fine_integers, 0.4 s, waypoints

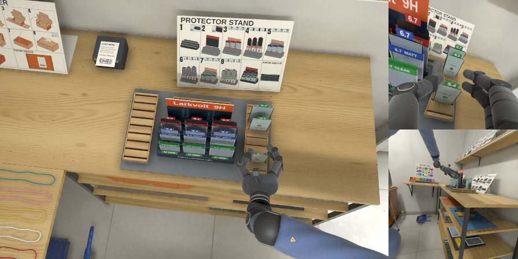R 887 -265 1021, 90 -13 -41, -2 -97 26, 40, tips 0 -32 177, 15 31 178, -15 31 178. Base. Camera 518 -47 2200, 36 0 -93, 1 -100 0
88722,-26464,102133,24508,1783,15612,4024,0,-3181,17650,1517,3099,17773,-1517,3088,17764,0,0,0

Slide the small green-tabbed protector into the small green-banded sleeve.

88761,-26505,101547,24506,1810,15641,3514,0,-2768,17591,1517,2815,17771,-1517,2855,17812,5,1,-3
